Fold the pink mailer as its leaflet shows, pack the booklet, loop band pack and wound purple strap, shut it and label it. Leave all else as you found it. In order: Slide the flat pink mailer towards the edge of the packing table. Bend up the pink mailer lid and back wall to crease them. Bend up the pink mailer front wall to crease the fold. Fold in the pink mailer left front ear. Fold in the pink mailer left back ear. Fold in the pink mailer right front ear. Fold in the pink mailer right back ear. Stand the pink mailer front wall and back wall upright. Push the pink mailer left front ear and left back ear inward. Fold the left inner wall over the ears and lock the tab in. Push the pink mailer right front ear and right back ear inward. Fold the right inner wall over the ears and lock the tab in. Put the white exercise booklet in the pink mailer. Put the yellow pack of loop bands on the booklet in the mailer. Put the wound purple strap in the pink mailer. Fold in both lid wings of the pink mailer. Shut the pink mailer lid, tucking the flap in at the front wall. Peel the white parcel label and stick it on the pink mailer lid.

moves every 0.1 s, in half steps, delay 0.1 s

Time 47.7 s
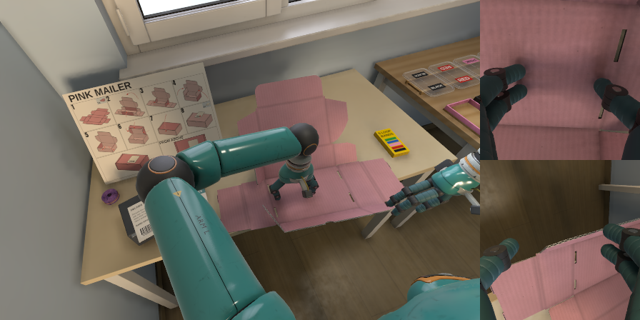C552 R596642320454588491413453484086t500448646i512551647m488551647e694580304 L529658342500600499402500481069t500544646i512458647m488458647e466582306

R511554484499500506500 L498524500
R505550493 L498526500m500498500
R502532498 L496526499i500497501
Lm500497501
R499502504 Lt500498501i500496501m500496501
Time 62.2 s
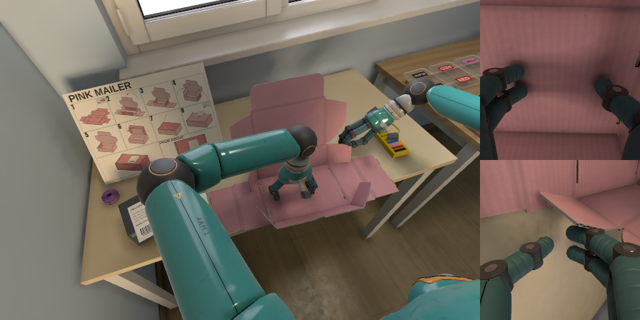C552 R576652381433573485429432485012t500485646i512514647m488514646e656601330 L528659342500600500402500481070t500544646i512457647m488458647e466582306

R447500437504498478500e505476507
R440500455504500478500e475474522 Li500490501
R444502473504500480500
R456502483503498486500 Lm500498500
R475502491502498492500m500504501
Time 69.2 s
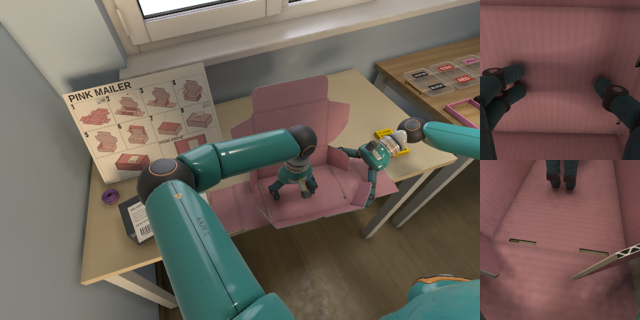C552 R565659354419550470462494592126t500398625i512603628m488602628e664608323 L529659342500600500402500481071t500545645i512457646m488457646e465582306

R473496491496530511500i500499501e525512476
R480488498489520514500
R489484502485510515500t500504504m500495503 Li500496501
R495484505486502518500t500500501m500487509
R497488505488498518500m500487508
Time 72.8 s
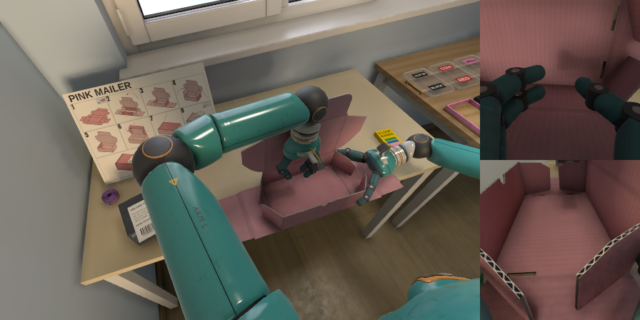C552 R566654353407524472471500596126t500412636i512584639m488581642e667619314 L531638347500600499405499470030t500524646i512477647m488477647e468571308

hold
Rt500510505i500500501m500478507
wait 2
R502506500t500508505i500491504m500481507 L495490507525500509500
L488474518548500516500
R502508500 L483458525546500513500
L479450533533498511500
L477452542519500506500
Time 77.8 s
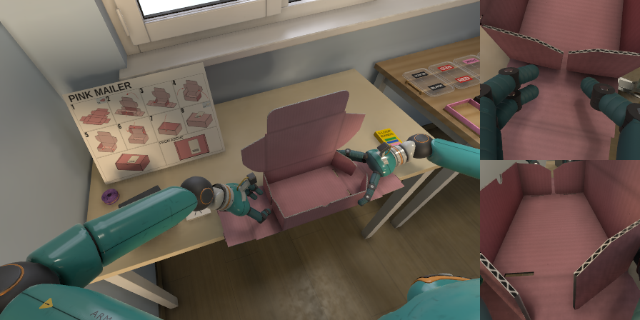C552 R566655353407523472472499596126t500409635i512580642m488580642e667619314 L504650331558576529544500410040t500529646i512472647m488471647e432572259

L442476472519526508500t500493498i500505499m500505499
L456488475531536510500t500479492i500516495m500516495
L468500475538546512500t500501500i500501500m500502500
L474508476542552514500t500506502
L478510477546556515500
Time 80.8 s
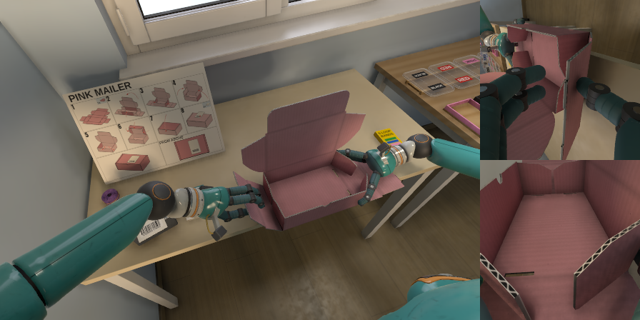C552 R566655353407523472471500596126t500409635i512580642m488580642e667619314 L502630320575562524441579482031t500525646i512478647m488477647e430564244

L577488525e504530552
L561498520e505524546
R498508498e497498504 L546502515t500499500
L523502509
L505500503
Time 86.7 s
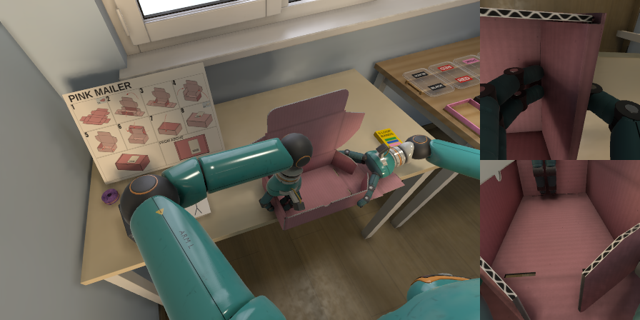C552 R566656353407524472471500596126t500409635i512586639m488585640e667619315 L517656331487599495406487469023t500516645i512476646m488476647e459586300

Lt500495500
L498500500t500495500
Lt500495498i500504499m500506498
Lt500485492i500514496m500515495
Lt500475485i500522492m500524491
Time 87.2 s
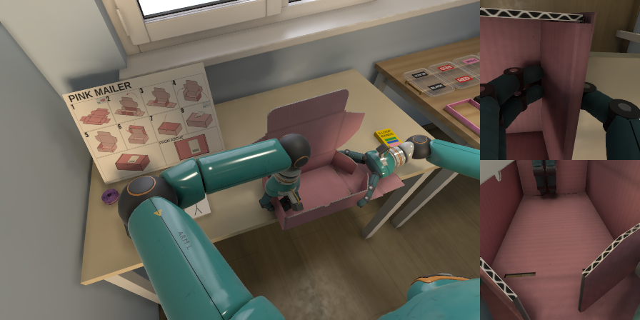C552 R566656353407524472471500596126t500409635i512586639m488585640e667619315 L516656331487599495406487469017t500511645i512477646m488477647e458586299

Lt500474483i500521492m500523491
Lt500476485i500516494m500518493
hold
Lt500477486
hold
Rt500502502i500498501m500498501 Lt500479488i500514495m500516494
R498500498t500501500i500499500m500499500 Lt500484491i500510497m500512496
R502498500t500500499i500501499m500501499 Lt500487493i500507498m500509497
R512496502t500498498i500502498m500502498 L502500500502500500500t500489495i500506499m500507498
R525494507t500496497i500504497m500504497 L500500500504500499500t500491496i500505499m500506499
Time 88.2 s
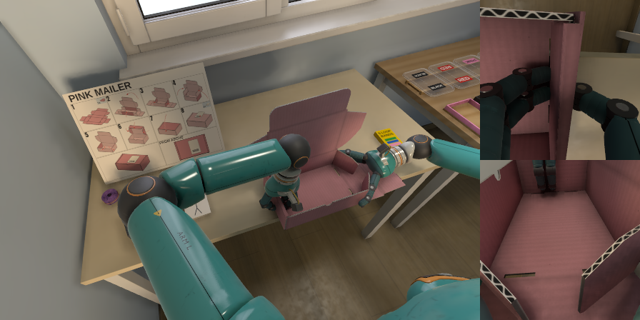C552 R567656353407524472471500596126t500408634i512587638m488586639e667619315 L516656331488599495406487469004t500506643i512485645m488485645e458586299

R540492512t500495497i500505497m500505497 L500500500507500497500t500492497i500504499m500505499
R554490517t500494494i500510494m500512493e516498489 L498500500509500498500t500491496i500505498m500507498
R564488519502498498500t500496496m500510494e518496489 L498500498511502496500
R567488520504496499500e519486496 L498500498511502494500t500492497i500505499m500507498
R562482514511490496500i500503498 L498500498514502493500
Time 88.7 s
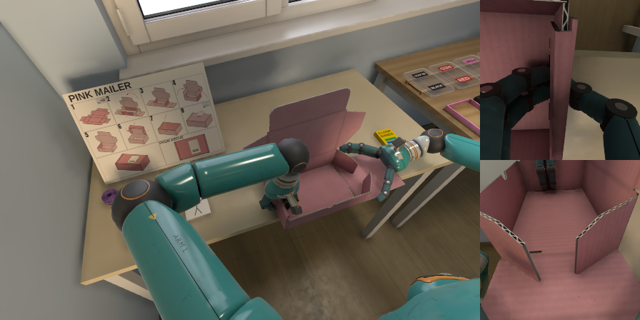C552 R579653357407524472471499596126t500402628i512596633m488597633e671617312 L516656331490599502406491468005t500506644i512484645m488484646e455586297

R554476507518482491500t500504504i500495503m500496502 L498502500514500493500t500493497e481494482
R539468498529472487500t500512510i500487509m500488508 L500502500514500493500
R524462491538464485500m500488508 L500500498513502494500
R511458484544460482500t500512509i500490507m500489507 L498500498513502494500
R500456480547458481500t500512508i500487508m500488507 L498502498511500494500i500506498
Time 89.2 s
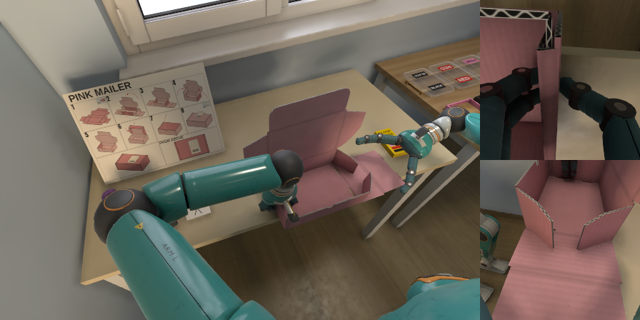C552 R592646358417539461452483586126t500410636i512588639m488590637e675608316 L516656331497599514405501469005t500506644i512484645m488484646e451585292

R486456479549456481500t500512507i500486506m500487507 L498502498509500496500
R472458478549456481500t500511505i500486504m500488506 L498500498507500497500t500493497
R459458480547456481500t500509503i500488502m500489504
R447458481547458481500t500506501i500488500m500490501e464456538
R436462481544458482500t500504500i500488500m500487500e451458541
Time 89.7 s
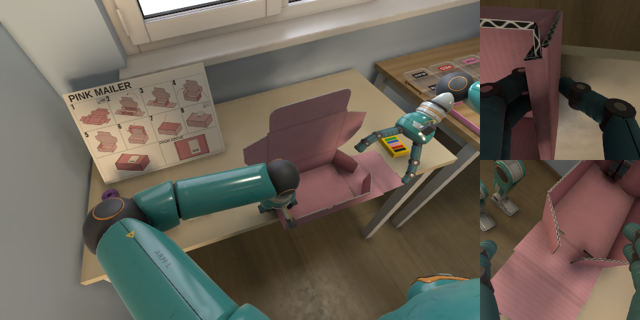C552 R588636352444571457419464546126t500426645i512568646m488573646e673596323 L516656330500598521405507469005t500506644i512484645m488484646e448586289

R433468480542460484500t500505500i500488500m500488500
R422476484542464484500t500510500i500495500m500488500
R413484489540466485500t500511500i500495500m500490500
R402492491535468487500t500510500i500495500m500495500
R395498493531472488500t500508500m500496500
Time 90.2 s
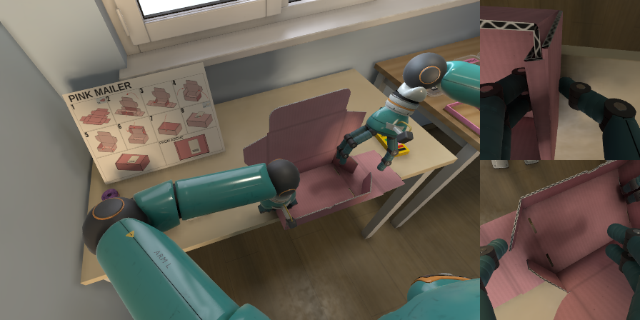C552 R569628348470592475405468499099t500438646i512555647m488554647e655587334 L516656331500598521405507469005t500506644i512484645m488484646e448585289

R395502495526476491500t500503500i500499500m500499500
R401506495524478493500i500496500m500495500
R409510494518484493500t500501500i500499500m500499500e403482507
R417512496513490496500t500501500i500499500m500499500
R427516496t500507500i500497500m500497500
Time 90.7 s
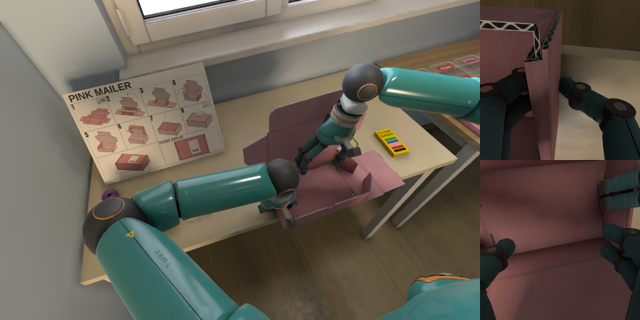C552 R542630347483598492406481471088t500445646i512549646m488550646e626583340 L516656331500598521405507469005t500506644i512484645m488484646e448585289

R434520495502498500500t500503500i500501500m500501500
R437520498
R442516497
R464510497
R488504500
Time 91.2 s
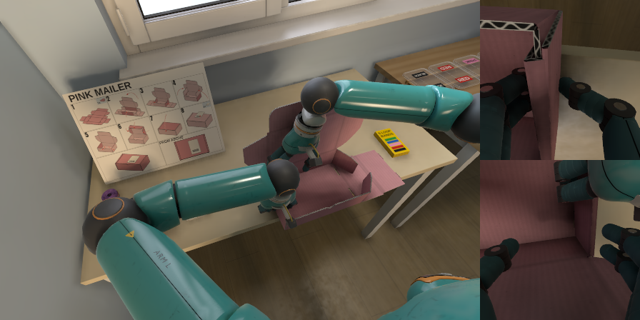C552 R524634346484599494407483468084t500448646i512550647m488550647e607583338 L516656331500598521405507469005t500506644i512484645m488484646e448585289

hold
hold
hold
hold
R500500498
R500498498
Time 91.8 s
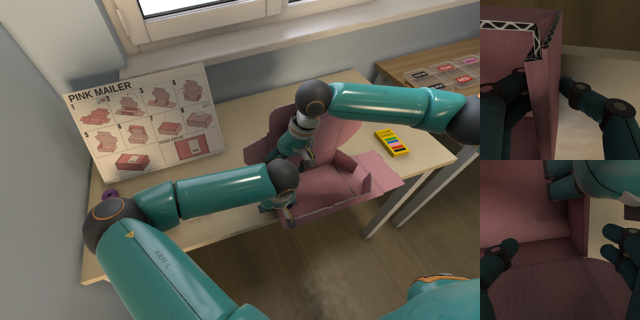C552 R522635346483598494407483469085t500448646i512550646m488550647e606584337 L516656331500598521405507469005t500506644i512484645m488484646e448585289

hold
hold
Lt500494498m500508497
hold
R504508503
R513520507
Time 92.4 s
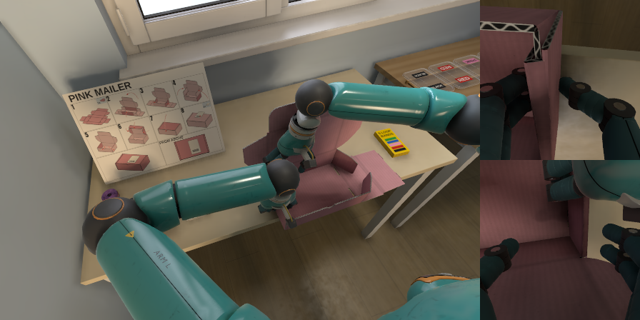C552 R522635346483598494407483469085t500448646i512550646m488550647e606584337 L516656331500598521405507469005t500506644i512484645m488484646e448585289

R519530508
R517532505
R511530504
R507528504
R505524503500502500500
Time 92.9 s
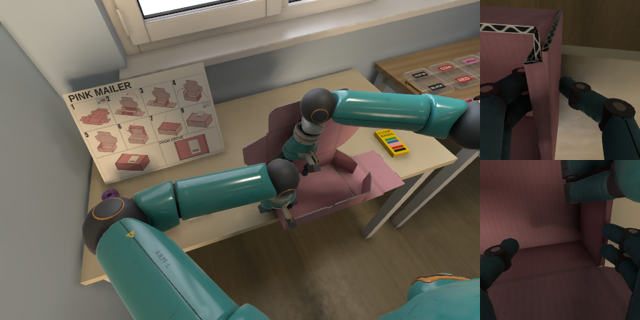C552 R526642347483598494407482468085t500448646i512550646m488550647e610588337 L516656331500598521405507469005t500506645i512484645m488484646e448585289

R505530503
R505534503i500498501m500498501 Lt500496498i500503499m500504498
R504536503i500496501m500496501 Lt500499500i500499500m500499500
R504536503i500493502m500493502 Lt500501500i500498500m500498500
R505534503i500490503m500490502 Lt500502500i500497500m500497500
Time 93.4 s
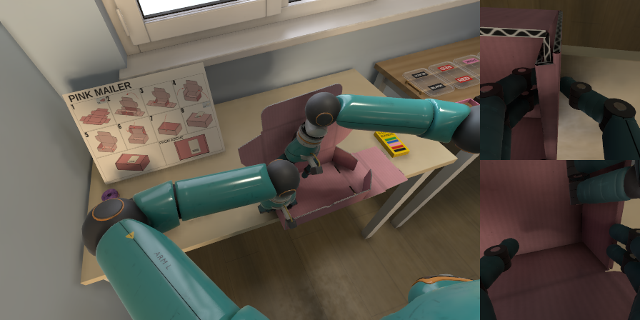C552 R526644348479598493408478469092t500448646i512557645m488557645e612590337 L516656330500598521405507469006t500507645i512483645m488484646e448585289

Ri500488503m500487502 Lt500503499i500496500m500496500
Ri500485503m500485502 Lt500503499
Ri500483503m500483502 Li500501500m500500501
Ri500481503m500481502 Li500503500m500503500
Ri500480503m500481502 Lt500507500i500504500m500503500
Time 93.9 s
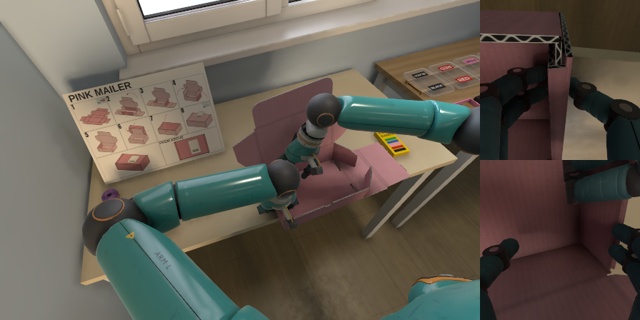C552 R526644348477597493408476468093t500448646i512559645m488559646e613591337 L516656330500598521405507469015t500511645i512480646m488480646e448586289

Ri500480502m500480501 Lt500507501i500502501m500501500
Ri500481502m500481501 Li500500501
Ri500483502m500483501
hold
L495502505
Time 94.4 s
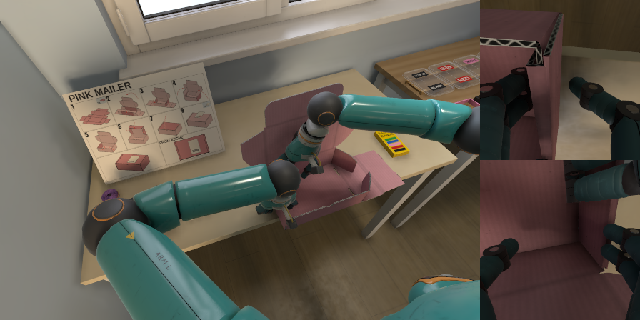C552 R526643348477597493408475469085t500448646i512551646m488550646e613591338 L516656330500598522405507469019t500518645i512482646m488482647e448586289

hold
L497502504
Li500501500
Rm500487501
Lm500501500
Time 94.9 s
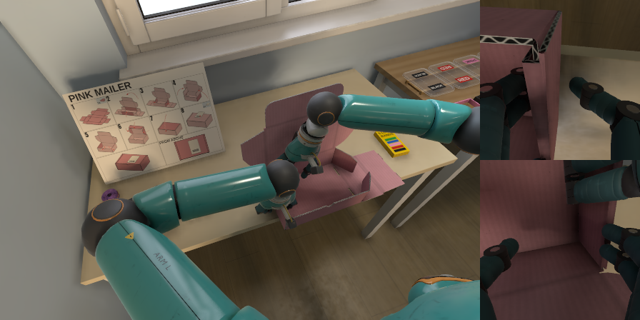C552 R526643348477597493408476469084t500448646i512550646m488549647e613591337 L516656330500598522405507469020t500518645i512482647m488482647e448586289

Ri500487502
hold
Rm500488501
Li500502499
Ri500488502 Lt500501500
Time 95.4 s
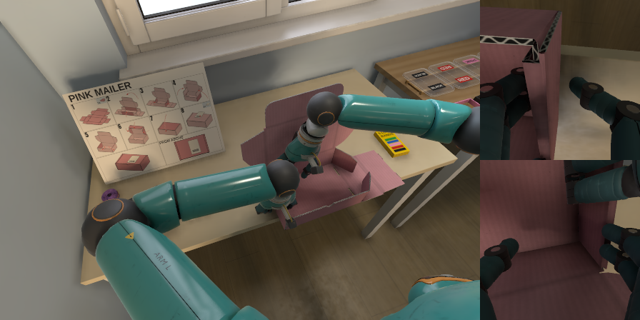C552 R526643348477597493408476469084t500448646i512550647m488550647e613591338 L516656330500598522405507469020t500518645i512482647m488482647e448586289

R508524502 Lt500509500i500492499m500491499
R508500502503504484500 Lt500511500i500488499m500488499
R516478499498512487500e497474505 L500496502i500489500m500490500
R529460496491522492500t500501500i500491501m500496500e519472508 L500488500498502500500t500501500i500498501m500498501
R546450495484536501500t500503500i500502499m500505499 L502474498493502496500t500504500i500497501m500497501
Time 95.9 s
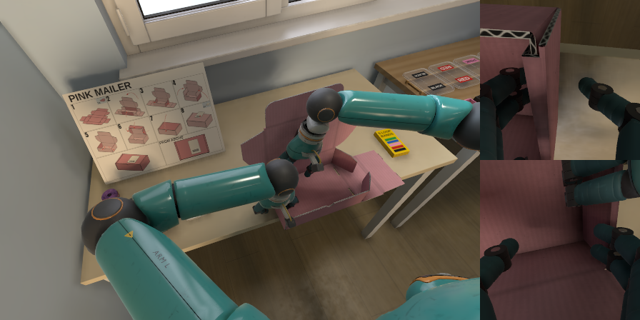C552 R529640348481598492405479475074t500448646i512540648m488539648e613589338 L515656331500598521405507469040t500528645i512472646m488472646e448585289

R564454496476550506500i500507498m500508499 L502460498489500494500m500498500
R581466502470558506500i500507498m500507499 L504446501485500493500
R588474507468562508500 L505434505483502493500
R593486512465564509500 L516436513483502493500
R595494517465566509500e617514474 L528444524485500495500
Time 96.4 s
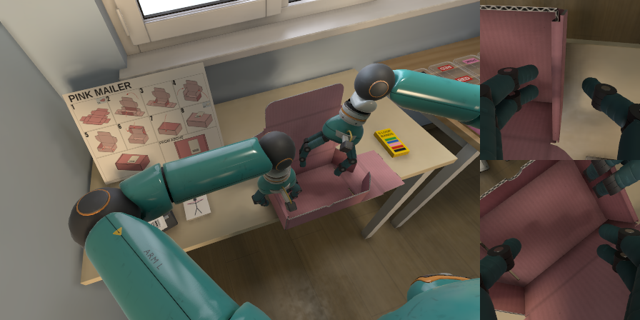C552 R548630348468593481408474529079t500451646i512547647m488547647e635589339 L516642331506599510405509470045t500532646i512470647m488470647e447578289

R594502521465566509500 L543474531488500500500
R593510523465566509500 L552512535493500505500
R591520524465566509500 L549548530494500509500
R587526525467564510500 L538570522496500509500
R577534523472556509500 L524576513498500508500e540536526
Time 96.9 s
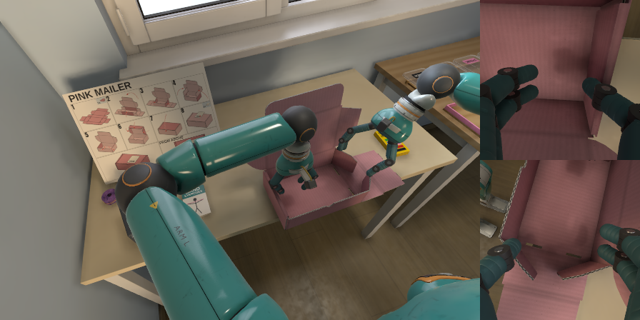C552 R573632354447582480447486584079t500451646i512548646m488547646e665593328 L528643339503600501405503469045t500532646i512470647m488470647e459580301

R567544521476546507500 L515572507e524530513
R554552517483534505500 L507558504500500502500
R540556514489520502500 L500544500
R525550509496510501500 L500530500
R513538505 L500522500
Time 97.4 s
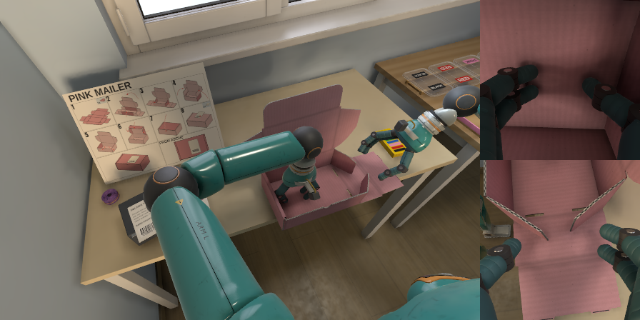C552 R587645358437577486478500598079t500451646i512548646m488547646e680597317 L531659340500600500405500469045t500532645i512470646m488470646e466588305

R508526502 L498520500
hold
R500504502 Lt500499501i500498501
Lt500498501m500498501
Li500497501
hold
R494504501e497494505 Li500497501m500498501
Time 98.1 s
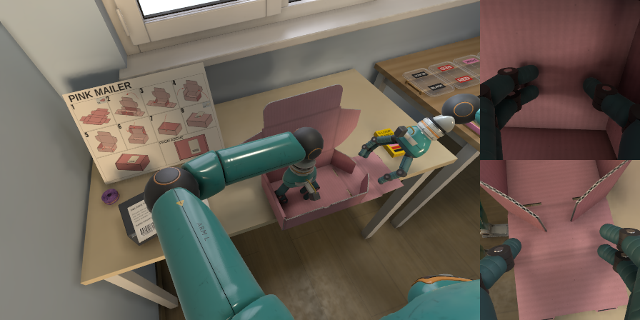C552 R589649358437576487479499598079t500451646i512548646m488547646e680600315 L531659340500600500405500469045t500532645i512471646m488470646e466588305

R472514498498498500500
R452522495t500496500i500505500m500505500 Lt500498500
R441522490t500491500i500509500m500510500 L498522500i500496501
R439516488500498500500
R438510484 Lm500497501
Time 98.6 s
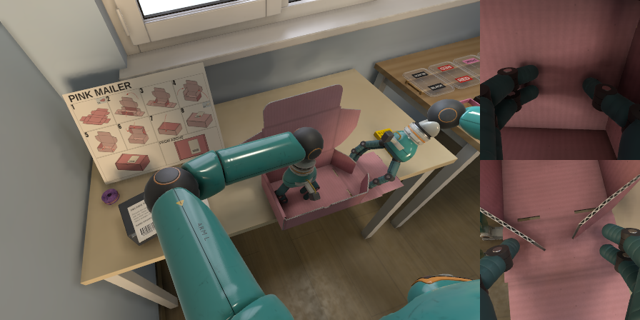C552 R580652357437577485478500597087t500447646i512552647m488552647e675602318 L531659340500600500405500469045t500532645i512471646m488470646e466588305

R438504484m500502500
R438502482t500498499i500502500 Lt500497501
R440500482 Li500495502
R450500484500498500500
R462500488 Lm500497501
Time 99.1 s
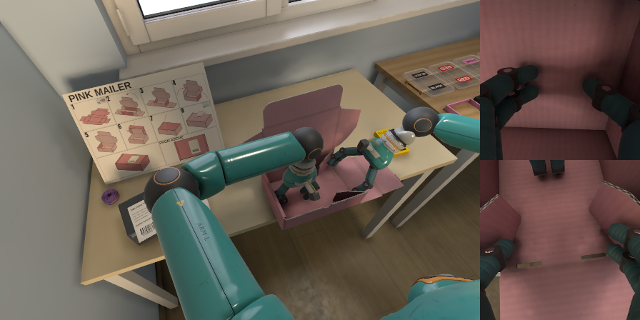C552 R565653352438577485477500597097t500443645i512556647m488557647e666606323 L531659340500600500405500469045t500532646i512470646m488470646e466588305

R476500495t500498500
R488500498 Li500495502
R507500504498504500500 Lt500498500m500497501
R525500509498506500500t500506500i500495500m500495500
R546500517500508500500t500513500i500488500m500488500
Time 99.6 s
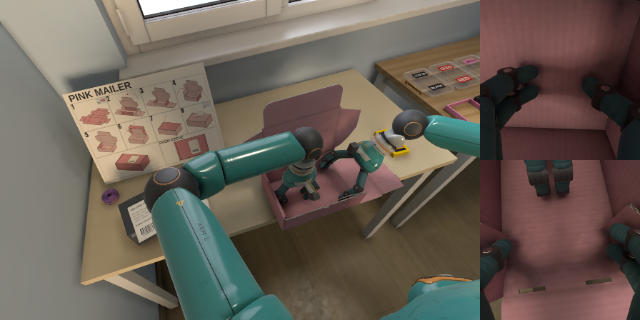C552 R559653350438577485477500597099t500441645i512557647m488557647e662607324 L531659340500600500405500469045t500532646i512470647m488470647e466588305

R561498522500510500500i500488500m500488500e549480481
R576490527500512500500t500508500i500488500m500488500
R584480529500510500500t500504500i500488500m500488500
R584472527504502501500t500504500i500488500m500488500 Li500494502
R579472524509492504500t500506500i500488500m500488500
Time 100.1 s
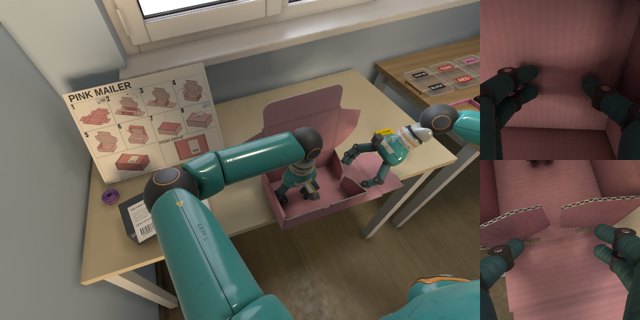C552 R577650356437577491486500599069t500454645i512541647m488541647e675602319 L531659340500600500405500469045t500532646i512470647m488470647e466588305

R566478517519478506500t500508500i500488500m500488500
R555486511527466507500t500512500i500489500m500489500
R542498502535456511500t500512500i500495500m500495500 Lt500498500
R535506497540448512500t500512500i500496500m500496500
R530510494542444512500t500501500i500497500m500497500
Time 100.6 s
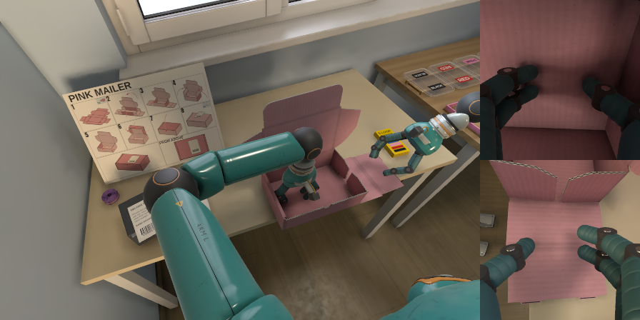C552 R594645359433574491464479591040t500467645i512525647m488525647e685598311 L531659340500600500405500469045t500532646i512470647m488470647e466588305

R528512493544444513500t500504499i500494499m500493499 Li500493502
R528514493544444515500t500501500i500499500m500499500e509510484 Li500493501m500496500
R530512494544442515500t500507499i500497499m500498499
R529510496546442513500t500503500i500502500m500502500
R528512493544444513500i500499500m500499500 Lt500498500
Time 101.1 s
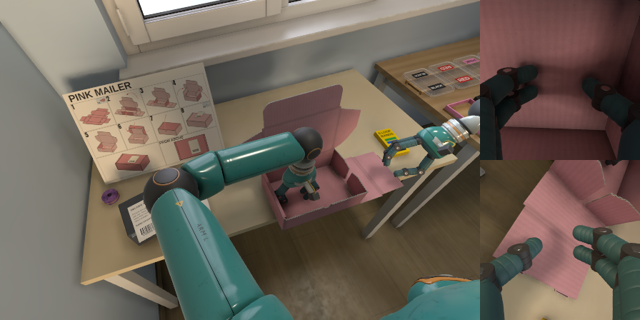C552 R602647357430569485433442546030t500474645i512521646m488521646e688601306 L531659340500600500405500469045t500531645i512470646m488469646e466588305

R528514493542448514500t500500501i500503501m500502501 Li500493502m500497501
R530518492538450514500
R532528492530460514500i500502500 Lm500498501
R530536492522472514500
R520544492512484513500
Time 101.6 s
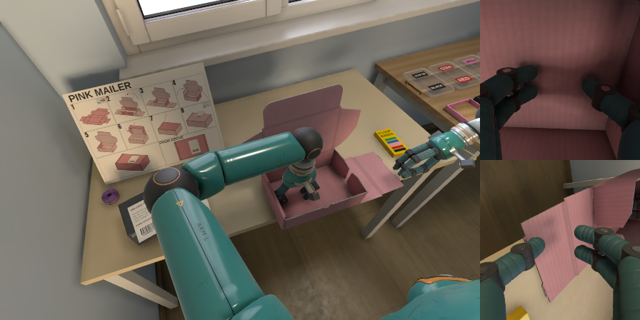C552 R610652354429567477434426490030t500476646i512523647m488523647e688606303 L531659340500600500405500469045t500531645i512470646m488469646e466588305

R508546491504492509500
R489538492501496506500
R477528491 Li500492502
R471510492500500502500
R471494492e499496504
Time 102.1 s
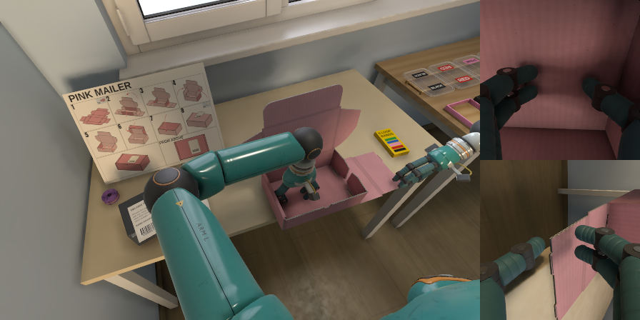C552 R610661351426562474441422480030t500476646i512523646m488523647e687613300 L531659340500600500405500469045t500532645i512470646m488469646e466588305

R476478495
R484462501 Lm500498501
R483444503
R475428505
R462418507 Lm500499502
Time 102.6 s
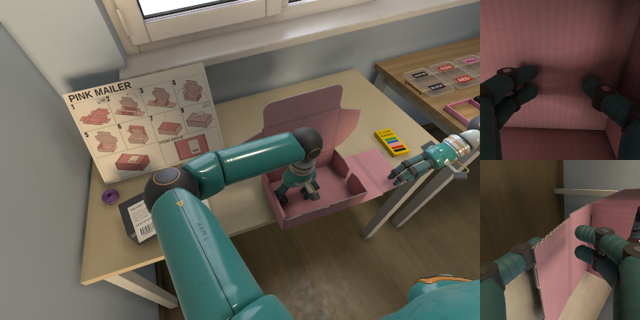C552 R604653349425562475442421480030t500476646i512523646m488523647e687610301 L531659340500600500405500469045t500532645i512470646m488469646e466588305

R450418504 Li500492503
R437424498 Li500491503
R426434491t500502499
R417450486e470490537 Li500491502m500498501
R414466481
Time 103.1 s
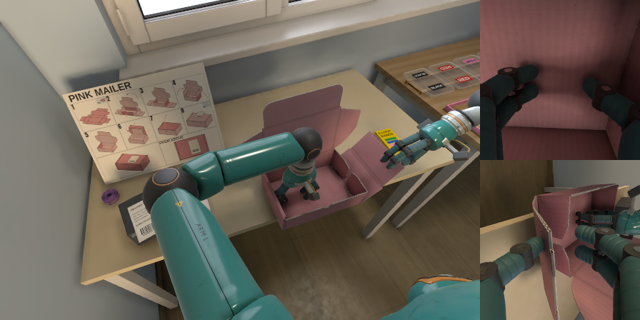C552 R590632349426562475441422480031t500475646i512523646m488523647e684605309 L531659340501600500405501469045t500532645i512470647m488470647e466588305

R419482478
R427492477
R442500482 Lm500498500
R459502490 Li500490501
R480502496
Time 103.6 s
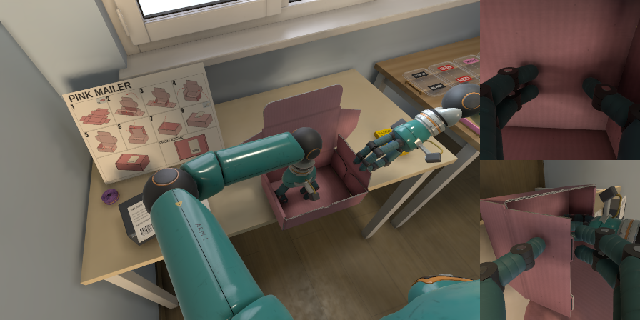C552 R570627343426562475441422480030t500476645i512523646m488523647e674606317 L531659340501600500405501469045t500532645i512470647m488470647e466588305

R500502502
R523502509t500502500 L500522500500498500500
R546504517t500502500 Lt500498501
R570506528498500500500
R586506538 Li500491502
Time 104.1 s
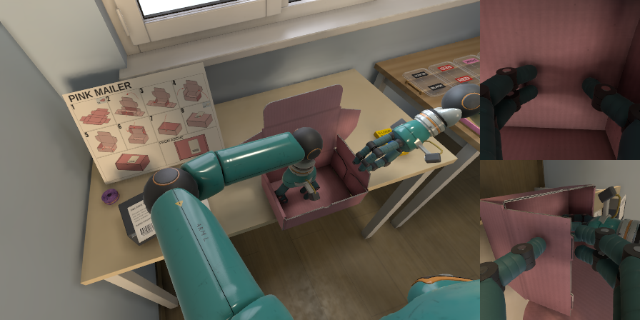C552 R572627344426562475441421480029t500477645i512523646m488523647e676605316 L531659340500600500405500469046t500532645i512469646m488469647e466588305

R591508545501500494500e536474481
R592512551504500491500e529470487
R591516555505500485500t500499500e519470496
R589524552506500479500e513472498 Li500492502
R585538545507500475500e511476498
